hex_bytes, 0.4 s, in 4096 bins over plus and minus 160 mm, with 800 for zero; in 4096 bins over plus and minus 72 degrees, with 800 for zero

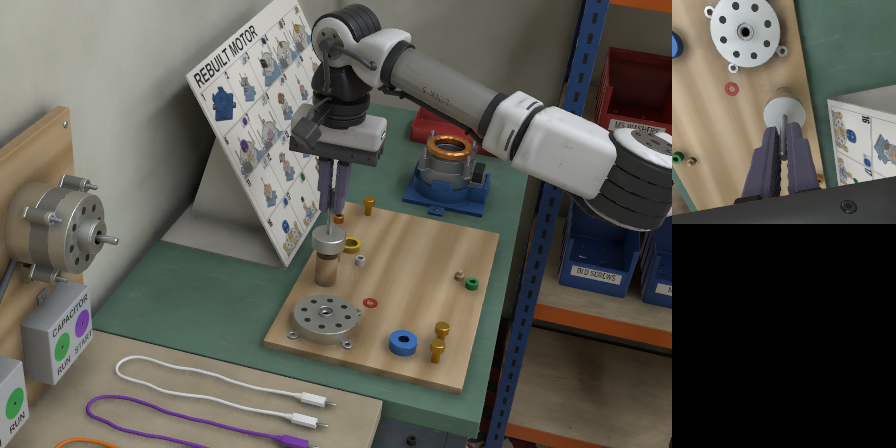R 43 599 1023, 0 100 0, -97 0 26, 7. Camera 737, 4 53 85, 100 -8 0

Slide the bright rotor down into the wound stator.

71D7B04318047FC837FFB
